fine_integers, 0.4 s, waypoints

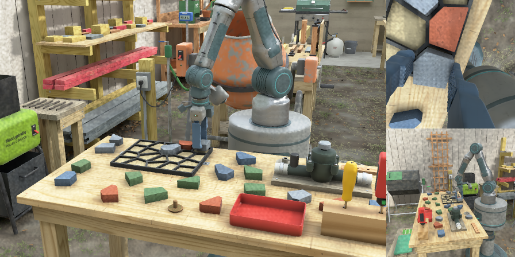R 218 -267 50, -14 3 -99, -96 22 15, 57. Base. Camera 1760 -147 625, -94 -9 -33, -10 100 -1
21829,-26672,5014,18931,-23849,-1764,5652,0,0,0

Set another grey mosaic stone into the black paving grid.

21867,-26703,4308,18822,-23972,-1782,4581,2,-17,0
